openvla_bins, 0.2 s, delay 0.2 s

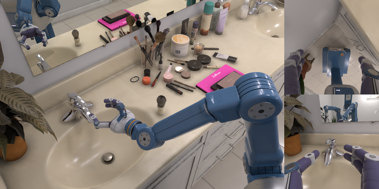R -150 56 868, -76 -33 56, 63 -56 53, 58, tips 0 -38 145, 12 37 146, -12 37 146. L -76 394 531, 2 71 71, 7 -71 70, 126, tips 0 75 145, 12 -74 147, -12 -74 147. Camera 1617, -1 -71 -71

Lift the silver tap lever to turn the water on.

121 125 147 126 131 124 117 128 128 128 128 128 128 128 128 128 128 128 128 128 128 128 255 128 128 128 128 128 128 128 128 128
